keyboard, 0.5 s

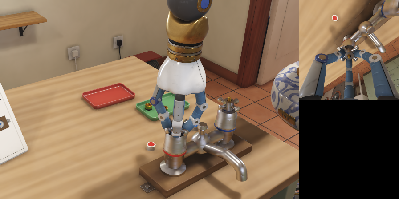R 71 426 636, 0 100 0, 81 0 -59, 20, tips 0 -21 147, 18 11 147, -10 6 146. Camera 556, 2 50 87, 100 -4 0

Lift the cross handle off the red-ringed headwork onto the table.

> q1 x19 thumb 0 3 -2 index -5 -3 -3 middle 6 -4 -2
